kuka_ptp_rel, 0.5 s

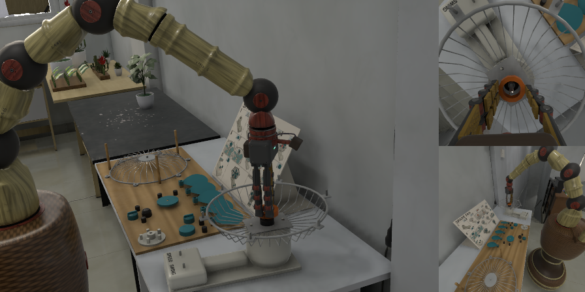R joints 22 32 18 78 1 52 -165, 655 -249 899, 1 1 -100, 61 79 1, 52. Torso joints 168. Base. Camera 207 -1337 1476, 28 90 -33, 94 -32 -8

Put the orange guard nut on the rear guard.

PTP_REL {A1 -0.01, A2 0.04, A3 0.42, A4 0.38, A5 0.01, A6 -0.84, A7 0.00}
GRIP(43.4)
